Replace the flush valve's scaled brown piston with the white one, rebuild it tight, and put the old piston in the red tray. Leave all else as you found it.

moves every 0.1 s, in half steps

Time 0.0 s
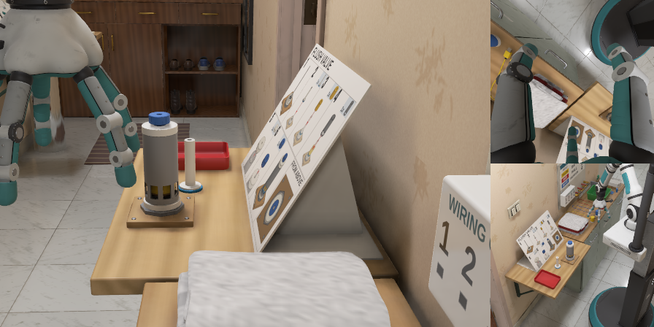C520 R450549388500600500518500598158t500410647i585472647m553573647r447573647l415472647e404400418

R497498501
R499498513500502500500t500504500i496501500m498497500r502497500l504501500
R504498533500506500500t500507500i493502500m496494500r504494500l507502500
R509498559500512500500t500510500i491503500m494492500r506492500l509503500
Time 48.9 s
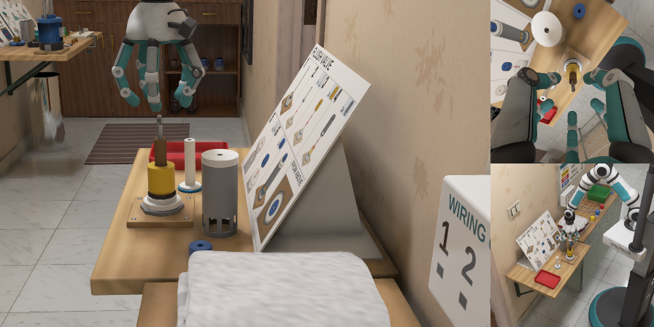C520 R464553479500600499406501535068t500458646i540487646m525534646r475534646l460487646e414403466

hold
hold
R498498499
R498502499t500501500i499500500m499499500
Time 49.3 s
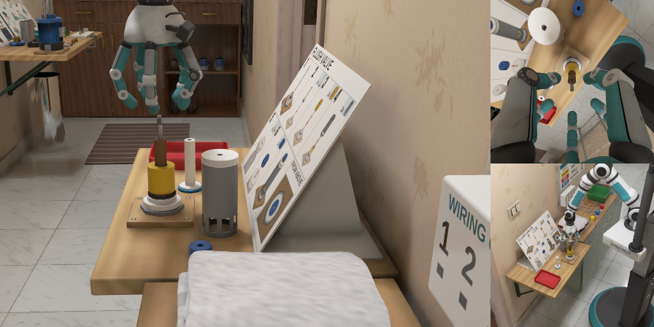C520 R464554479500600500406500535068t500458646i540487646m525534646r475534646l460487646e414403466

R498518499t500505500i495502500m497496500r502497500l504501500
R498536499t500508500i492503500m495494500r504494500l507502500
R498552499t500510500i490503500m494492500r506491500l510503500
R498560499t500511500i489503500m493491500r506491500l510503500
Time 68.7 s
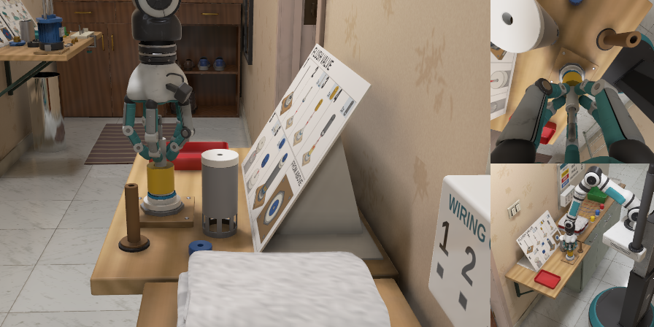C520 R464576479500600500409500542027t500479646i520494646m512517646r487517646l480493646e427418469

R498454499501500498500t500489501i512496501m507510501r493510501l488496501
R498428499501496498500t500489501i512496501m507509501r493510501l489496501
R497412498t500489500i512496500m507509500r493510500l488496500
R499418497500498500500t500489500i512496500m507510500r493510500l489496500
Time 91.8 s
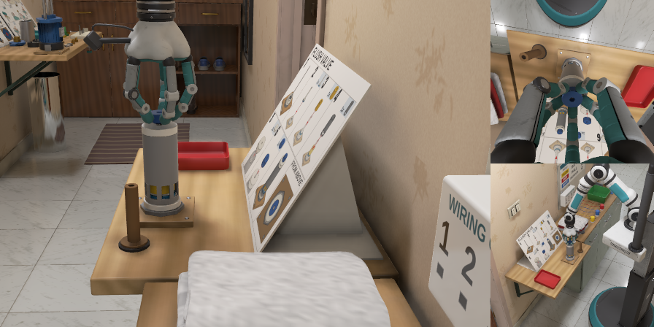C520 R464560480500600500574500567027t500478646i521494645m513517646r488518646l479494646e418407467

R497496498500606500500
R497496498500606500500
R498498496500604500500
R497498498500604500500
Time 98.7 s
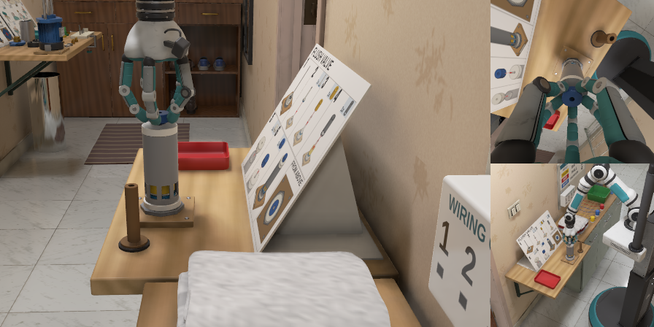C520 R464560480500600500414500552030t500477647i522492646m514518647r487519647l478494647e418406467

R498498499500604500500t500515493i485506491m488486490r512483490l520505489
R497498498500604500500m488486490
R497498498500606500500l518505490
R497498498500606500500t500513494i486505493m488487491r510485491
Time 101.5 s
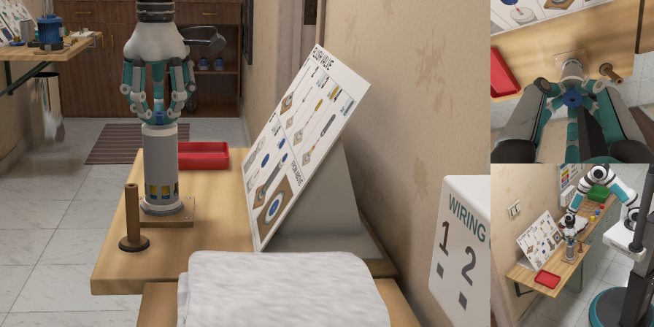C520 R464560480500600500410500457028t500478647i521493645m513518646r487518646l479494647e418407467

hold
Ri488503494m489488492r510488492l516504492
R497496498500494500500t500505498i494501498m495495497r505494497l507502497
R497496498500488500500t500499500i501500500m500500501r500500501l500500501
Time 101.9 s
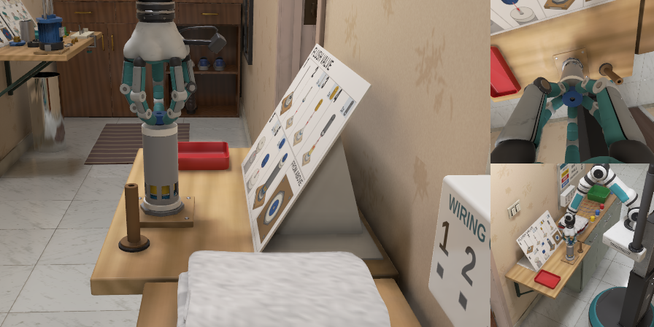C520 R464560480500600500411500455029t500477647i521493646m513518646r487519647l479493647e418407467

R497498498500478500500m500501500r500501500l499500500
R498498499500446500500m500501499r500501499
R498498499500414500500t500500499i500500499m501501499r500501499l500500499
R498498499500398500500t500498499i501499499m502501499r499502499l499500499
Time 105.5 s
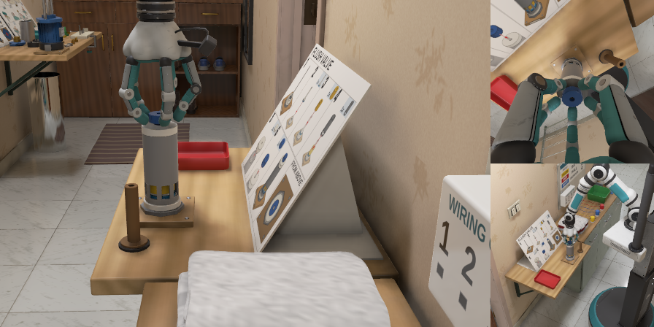C520 R464560480500600500400500492042t500471646i528491647m517524646r483524647l472491646e418407467

R497498498500502500500t500503500i496501500m498498500r502497500l503501500
R497498498500504500500t500504500i495502500m497497500r503496500l504501500
R498498499500508500500t500504500r503496500l505501500
R498498499500512500500t500504500i495502500m498496500r503496500l505501500
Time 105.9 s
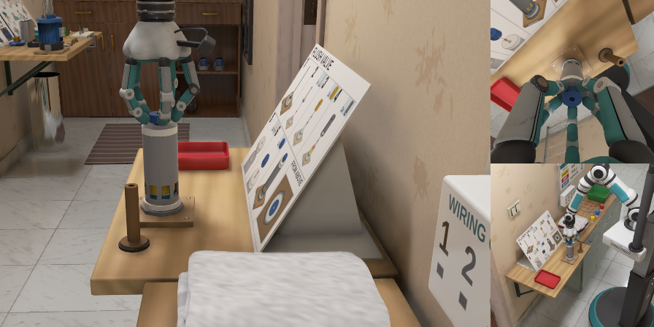C520 R464560479500600500400500495035t500474646i524492647m515521646r485521647l476492647e418407467

R498498499501538498500t500504500i496501500m498496500r503496500l505501500
R498498499501576498500t500504500m498496500l504501500
R497498498500598500500t500502499i495502498m497497499r502495498l505501498
R497500498500604500500t500508496i487505493m492491494r507488493l513504493
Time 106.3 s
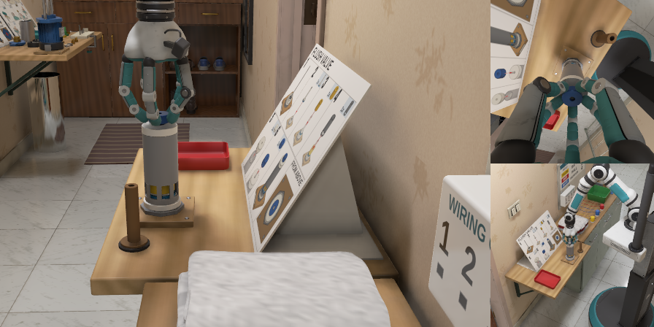C520 R464560480500600500414500552030t500477647i521492647m514519647r487519647l478493647e418407467

R498500499500604500500t500513493i481508489m488486490r511483489l519505489
R498498499500604500500t500512494m490487491r510485490l518505490
R499498497500606500500t500512493i481508488m489486490r511484489l519505489
R497498498500606500500t500513493i480508488m489485489r512483488l520505488
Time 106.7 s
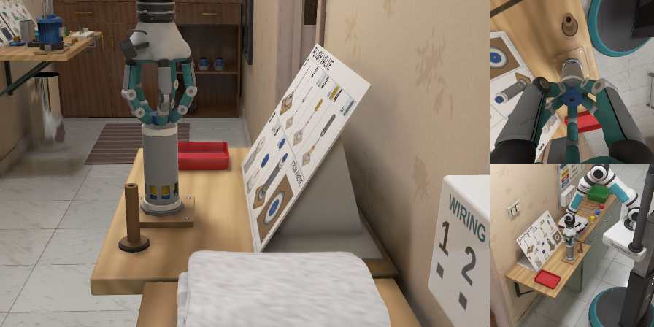C520 R464560480500600500477500597028t500478646i520493646m513518646r488518646l479494646e418407467

R498498499500604500500m488484489r512482488l521505488
R498498499500604500500t500513493i479508488
R497498498500606500500i479508487
R497498498501606498500
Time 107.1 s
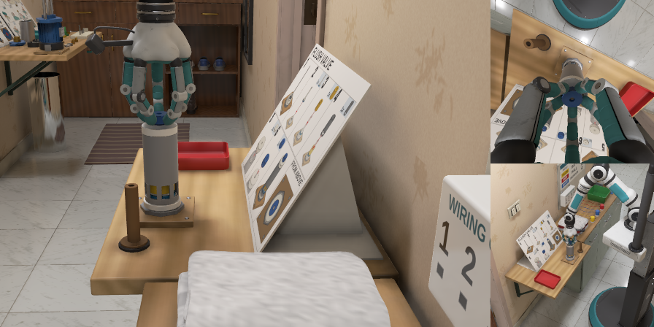C520 R464560480500600500553500585028t500478646i520493646m513518646r488518646l479494646e419407467

R498498496500604500500
R499498497500604500500
R498498499500604500500
R497498498500604500500
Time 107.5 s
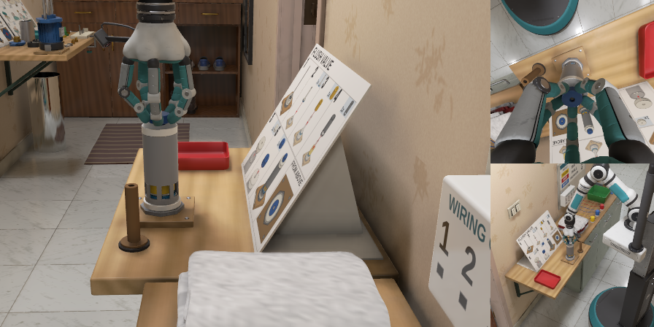C520 R464560480500600500595500531028t500478646i520493646m513518646r488518646l479494646e419407467

R497498498500606500500i479509487r512482487l522504487
R497498498500606500500
R497498498500604500500
R497498498500604500500
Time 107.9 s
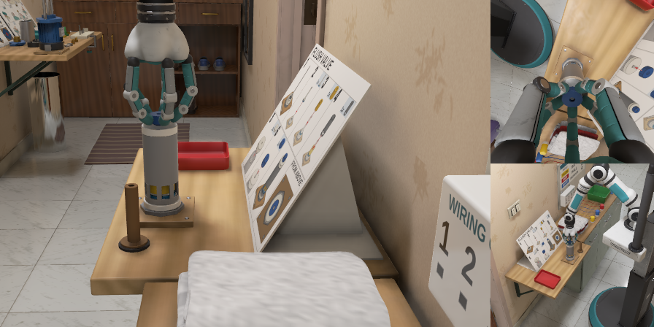C520 R464560480500600500584500446028t500478646i520493646m513518646r488518646l479493646e419407467

R497498498501606498500
R497498498501606498500
R497498498500604500500
R498498499500604500500
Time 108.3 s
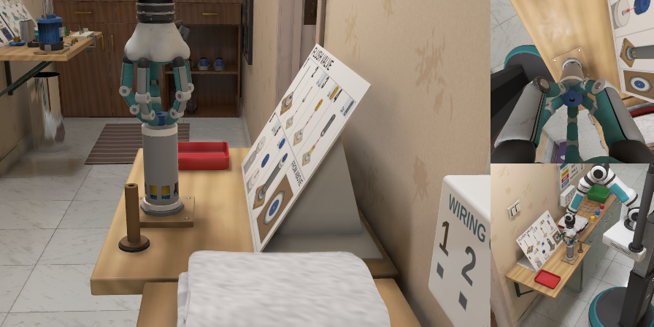C520 R464561480500600500529500404028t500478646i520493646m513518646r488517646l479493646e419407467

R498498499500604500500
R497498498500604500500
R498498499500606500500
R498498499500606500500
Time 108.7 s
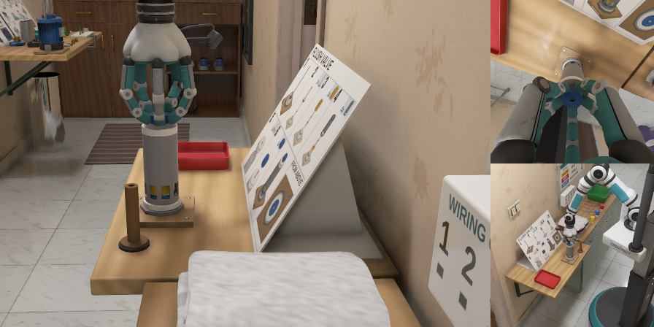C520 R464561480500600500444500417028t500478646i520493646m513518646r488517646l479493646e419407467

R498498499500604500500
R498498499500592500500
R498498499500552500500
R498498499500516500500
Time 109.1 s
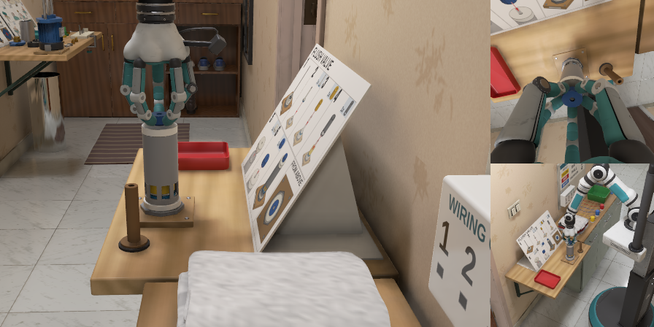C520 R464561480500600500410500457028t500478646i520493646m513518646r488517646l479493646e419407467

Ri480510487r512483488l522503488
hold
Rt500509496i486506493m492489494r508488493l515502493
R497496498500496500500t500502499i496501499m498497499r502497499l504501499
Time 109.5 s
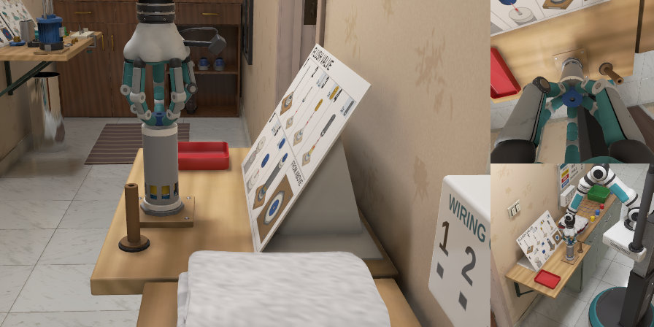C520 R464561480500600500410500457028t500478646i521493646m513518646r487518646l479493646e419407467

R497496498500492500500t500499500i500499500m501500500r500501500l500501500
R498498499500490500500i500499500l500500499
R498498499500476500500t500500499i500500499m501500499r500501499l500500499
R497498498500440500500t500499499i501500499m500500499l499500499
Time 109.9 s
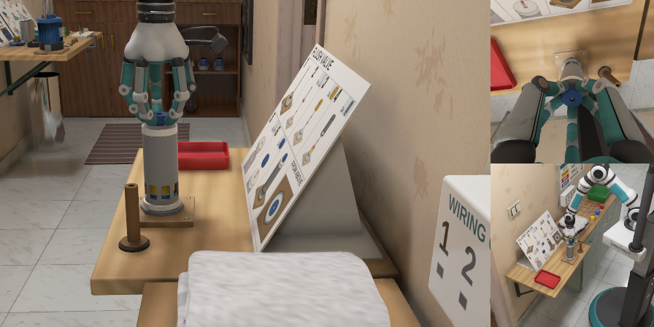C520 R464560480500600500418500442032t500476646i522493647m514519646r486519646l477492646e419407467

R497498498500410500500t500496499i503499499m502503499r498503499l497499499
R498498499500398500500t500496500i504498500m502503500l496499500
R498498499500396500500t500498500l497500500
R498498499500396500500t500499501i503499501r499502501l498500501
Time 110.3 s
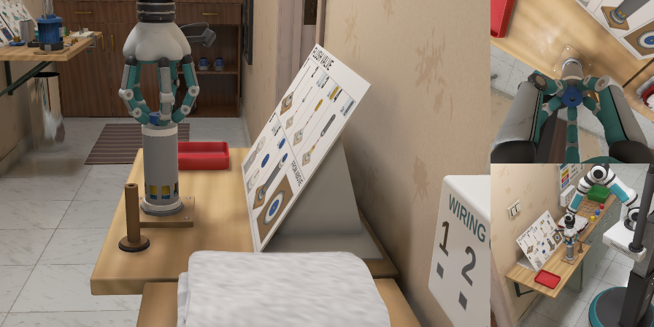C520 R464560480500600499481499402038t500472645i526491646m516522645r484522646l474492646e418407467

R498498496502396501500i502500500m501501501
R499498497502396501500t500499501i501500500m501501501r499501501l499499500
R498498499501396498500
R498498499501396498500m500501500
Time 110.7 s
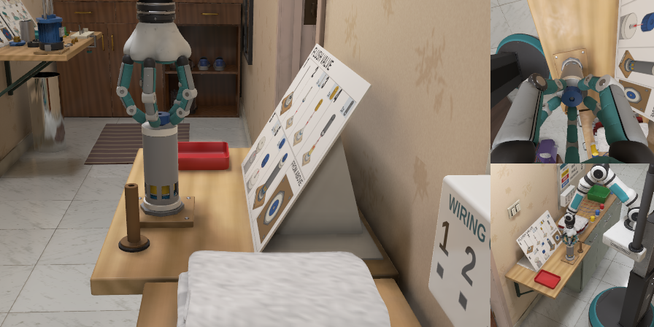C520 R464560480500600500557500418041t500471646i527491647m517523646r483523647l473491646e418407467

R497498498500396500500
R497498498500396500500
R498498499500396500500
R498498499500396500500
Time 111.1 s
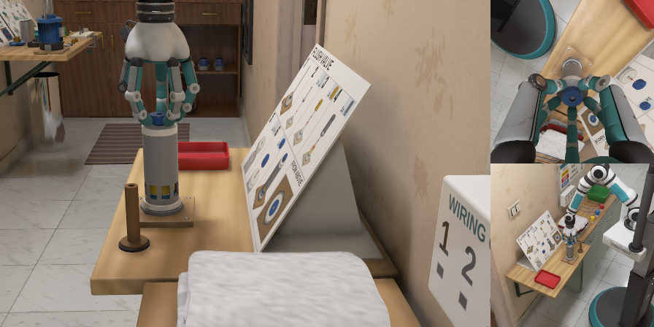C520 R464560479500600500598500482041t500471646i527491647m517523646r483523647l473491646e418407467

R498498499500396500500
R497498498500396500500
R498498499500396500500
R498498499500396500500
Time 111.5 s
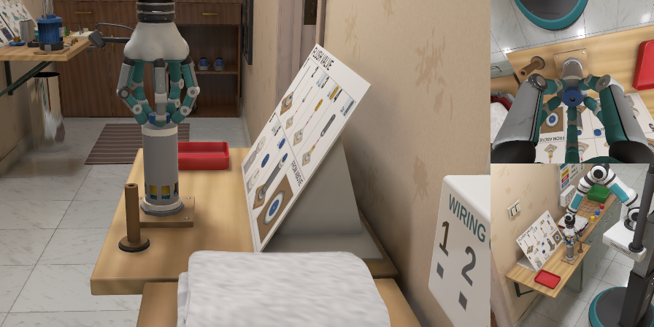C520 R464560480500600500582500557041t500471646i527491647m517523646r483523647l473491646e418407467

R498498499500396500500
R497498498500396500500
R497498498500396500500
R498498499500396500500
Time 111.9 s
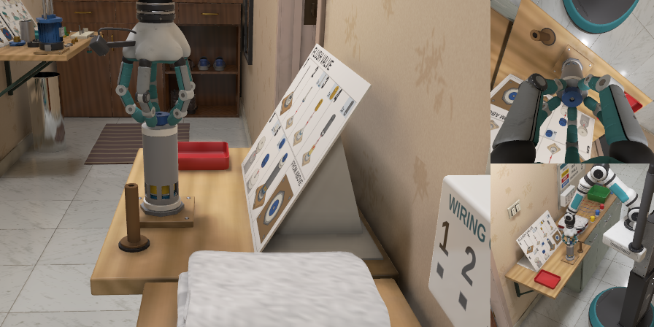C520 R464560479500600500517500599041t500471646i527491647m517523646r483523647l473491646e418407467

R498498499500396500500
R498498499500396500500
R498498499501396498500
R498498499501396498500
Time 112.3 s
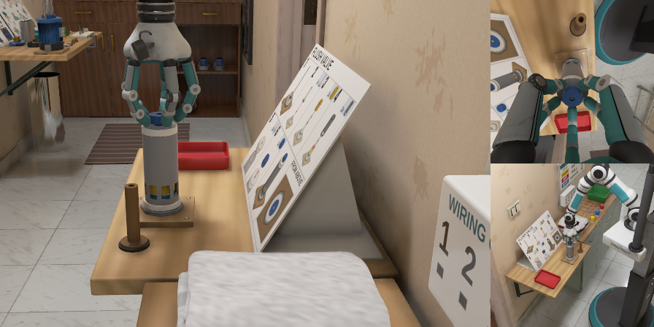C520 R464560480500600500442500581041t500471646i527491647m517523646r483523647l473491646e418407467

R498498496500408500500
R497498498500448500500
R497498498500484500500
hold
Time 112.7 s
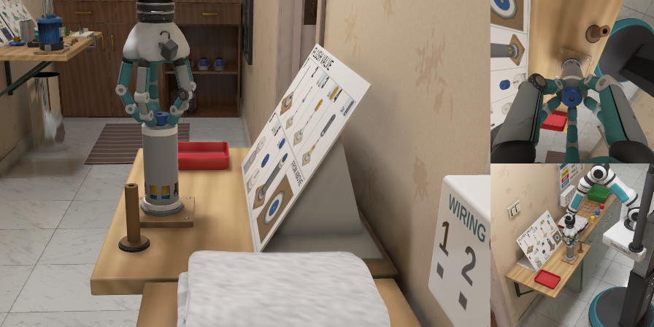C520 R463560479500600500418500558041t500471646i527491647m517523646r483523647l473491646e418407467

hold
R498498499500504500500t500502500i498501500m499499500r501498500l501501500
R498498499500506500500t500505500i495501500m498497500r503496500l504501500
R498498499500510500500
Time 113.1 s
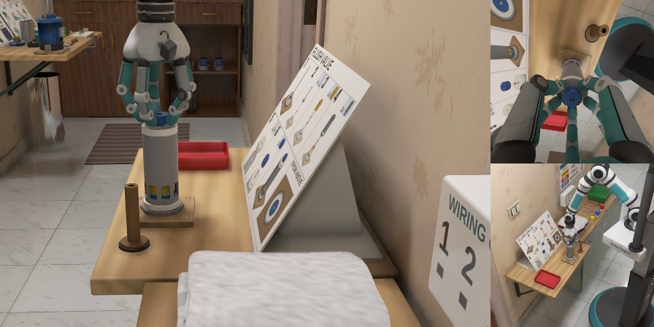C520 R464560479500600500420500560038t500473646i526492647m516522646r484521647l474492646e418407467

R498498499501520498500t500505500i495501500m498496500r503496500l504501500
R498498499501552498500t500504500i496502500m498496500r503497500l504501500
R497498498500584500500t500500501i500501500m498496500r500499500l504502500
R497500498500598500500t500503498i495502497m498497498r502495497l503501498
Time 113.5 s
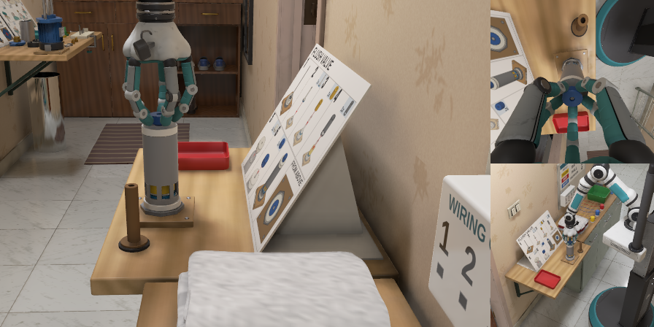C520 R464560480500600500456500590031t500477647i523492647m514519647r487520647l478493647e418407467

R498500499500600500500t500509495i487505493m493491494r507488493l511504494
R498498499500602500500t500514492i481507489m489486490r511482489l517505490
R498498499500602500500t500515492i480507489m488485490r512481488l518506490
R498498499500602500500t500515492i479507488m488485489l519506489
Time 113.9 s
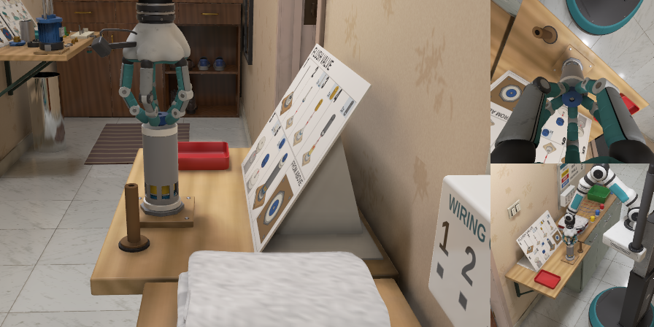C520 R464561480500600500530500595028t500478646i521493646m513517645r488518646l479493645e419407467

R499496497500602500500r512481488
R499496497500600500500i479506488
R497498498500600500500
R497498498501602498500
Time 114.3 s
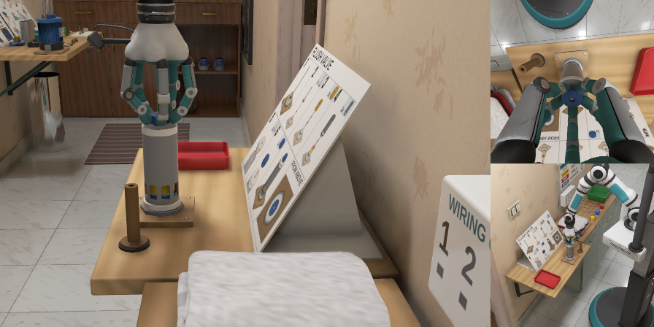C520 R464561480500600500583501556027t500478646i521493646m513517645r488518646l479493645e419407467

R497496498501602498500
R498496496500602500500
R499498497500602500500
R497498498500602500500
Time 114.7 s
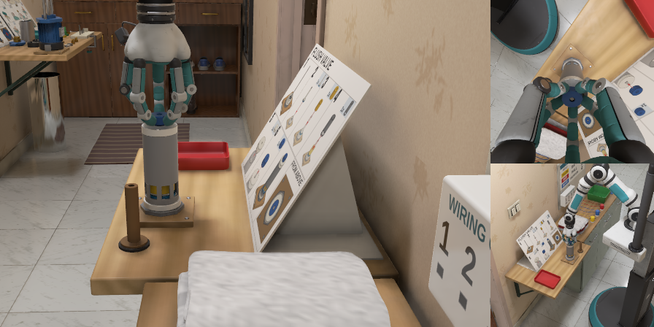C520 R464561480500600500596500473027t500478646i521493646m513517645r488518646l479493645e419407467

R497498498500602500500
R497498498500602500500t500515492i479506488r511480487
R497498498501600498500
R497498498501600498500
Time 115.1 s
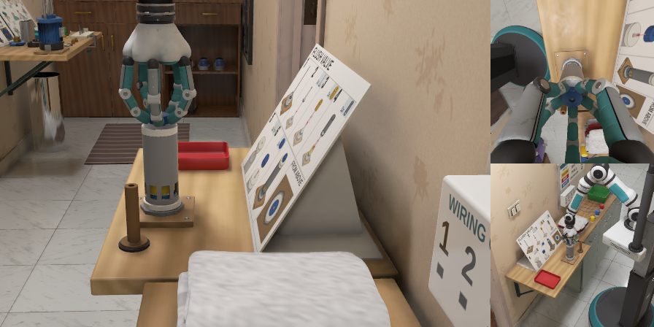C520 R464561480500600500551500414027t500478646i521493646m513517645r488518646l479493645e419407467

R497498498500602500500
R498498499500602500500
R498498499500602500500m487486490r509479488
R498498499500602500500
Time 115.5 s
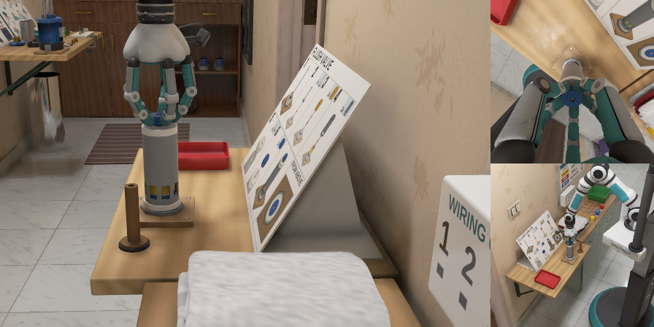C520 R464561480500600500477500403028t500478646i519490646m516515645r490519646l479497645e419407467

R499498497500596500500i480509488m485488490r507478488l519501490
R497498498500560500500i482513489m482491491r505477488l520497490
R498496499500522500500i484515489m481493491r503476488l521495490
Rt500516492i484517489m480493491l522493490
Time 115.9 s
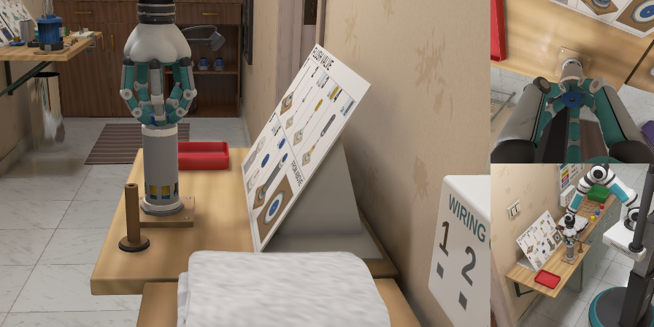C520 R464561480499600500444500417027t500478646i518488645m517513645r492520646l478498645e419407467

hold
Ri484517489m479494490r502475487l522492489
R497498498i485518488l523492488
R497498498501506498500t500508496i491506495m492495496r504488495l511499495
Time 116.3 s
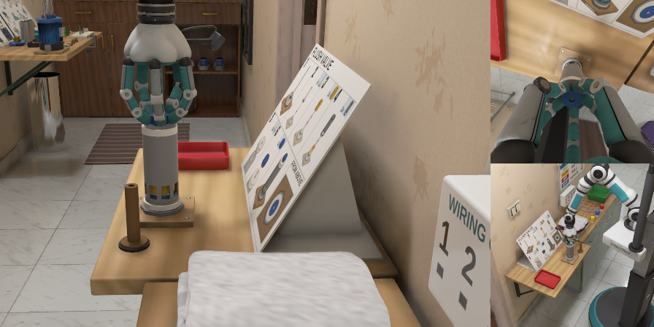C520 R464561479500600500445500417027t500478646i518489646m516514645r490519646l478496645e419407467

Rt500500499i500499500m501499500r501500500l500501500
R497496498500508500500t500499500m501500500r500501500
R498496499500508500500i501501500m500501500l499499500
R498498499500506500500t500500499r499500500
